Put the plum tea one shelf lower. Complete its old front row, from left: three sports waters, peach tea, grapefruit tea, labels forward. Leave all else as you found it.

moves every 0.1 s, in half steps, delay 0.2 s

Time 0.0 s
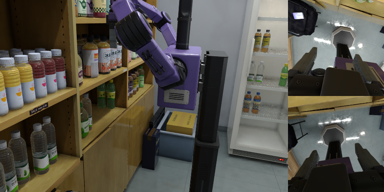C518 R482531579500600500523500597094e530500644 L476527504500600500523500597094e495507430

hold
B500500503
B498500510
B497500521
B495500532
B494500541
L503500497 B492500550
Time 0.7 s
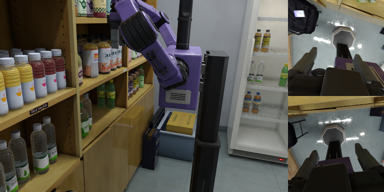C518 R481531576500600500518500598094e527500643 L478527500500600500518500598094e499507428

R501500497 B491500558
B490499565
B490499571
L501500497 B489499575
R499500498 B488499577
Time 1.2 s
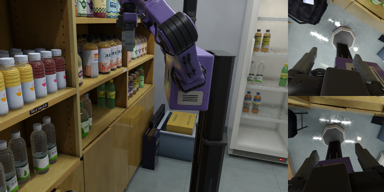C518 R479531560500600500500500600094e511500634 L490527485500600500500500600094e525507417

B488499579
B488499580
B488499579
B488499576
B489499572
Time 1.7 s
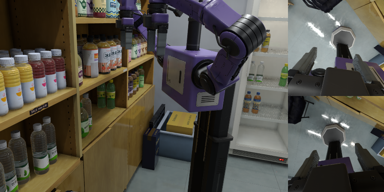C518 R482531532500600500468500595094e490500614 L516527464500600500468500595094e567507412

R501498502 B490499567
B491499561
B492499554
B493500545
B494500536
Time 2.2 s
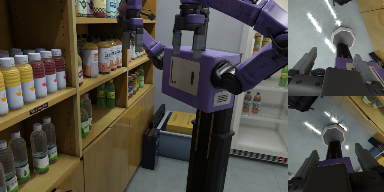C518 R491531511500600500445500584094e478500593 L541527455500600500445500584094e605507417

B496500526
R497500503 B498500516
L496500501 B498500506
B489500501
B474500500
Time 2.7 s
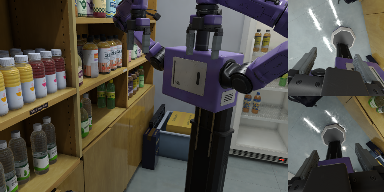C518 R496531504500600500437500577094e474500582 L552527453500600500437500577094e622507423

B460500500
B451500501
B449500501
B454500501
L491502495 B466500500
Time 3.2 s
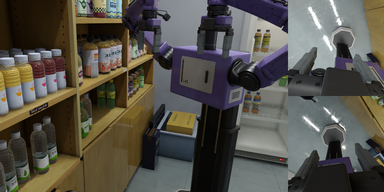C518 R510531516500600500436500577094e485500591 L566527465500600500436500577094e634507434

B483500500
B496500497
B501500490
B501500480
R501500504 B500500469
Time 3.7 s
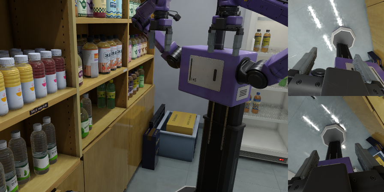C518 R519531524500600500437500577094e497500601 L575527473500600500437500577094e645507443

B500500460
B500500452
L496500501 B500500445
R496502500 B500500437
B500500431
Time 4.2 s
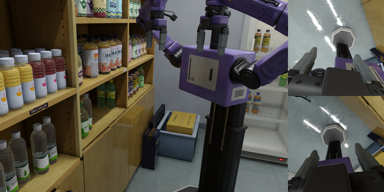C518 R515531536500600500448500586094e503500614 L563527477500600500448500586094e631507438

B500500427
L501498504 B500500423
B500500420
B500500419
B500500419
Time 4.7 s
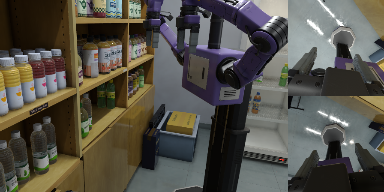C518 R512531558500600500470500595094e521500638 L544527489500600500470500595094e598507435

L500500500 B500500420
R503498501 B500500422
B500500426
B500500431
B500500436
